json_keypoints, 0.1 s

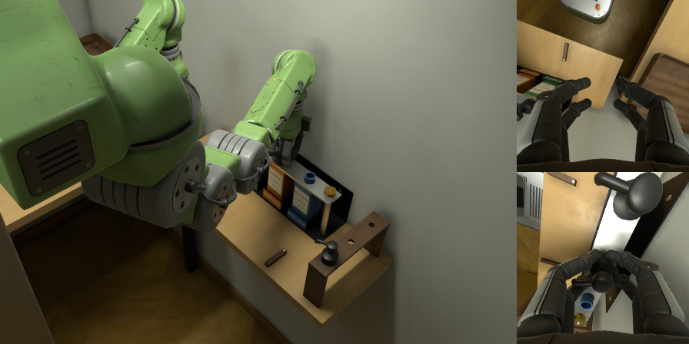R 599 29 157, 0 0 -100, 93 37 0, 5, tips 20 -9 145, 18 12 145, -18 13 145, -18 -13 146. L 454 281 228, 0 0 -100, -31 95 0, 36, tips 19 26 146, 18 -25 147, -18 -25 147, -18 25 146. Base. Camera -161 -617 1089, 51 49 -71, 73 -69 5
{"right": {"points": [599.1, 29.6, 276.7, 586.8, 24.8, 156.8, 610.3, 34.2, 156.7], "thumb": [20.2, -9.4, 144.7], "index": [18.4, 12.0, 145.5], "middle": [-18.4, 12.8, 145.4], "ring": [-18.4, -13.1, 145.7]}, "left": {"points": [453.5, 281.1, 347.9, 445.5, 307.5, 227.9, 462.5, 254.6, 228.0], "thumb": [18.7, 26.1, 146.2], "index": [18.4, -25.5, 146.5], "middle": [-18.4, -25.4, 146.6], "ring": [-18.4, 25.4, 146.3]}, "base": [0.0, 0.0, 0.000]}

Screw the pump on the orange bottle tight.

{"right": {"points": [598.7, 29.2, 278.7, 588.8, 25.8, 158.8, 607.4, 33.2, 158.7], "thumb": [18.7, 2.0, 139.2], "index": [18.4, -8.0, 135.5], "middle": [-18.4, -7.6, 135.4], "ring": [-18.4, 8.3, 135.7]}, "left": {"points": [453.3, 281.0, 348.0, 445.4, 307.6, 228.0, 462.4, 254.5, 228.1], "thumb": [18.8, 26.6, 146.2], "index": [18.4, -26.2, 147.2], "middle": [-18.4, -25.6, 146.5], "ring": [-18.4, 24.9, 146.9]}}
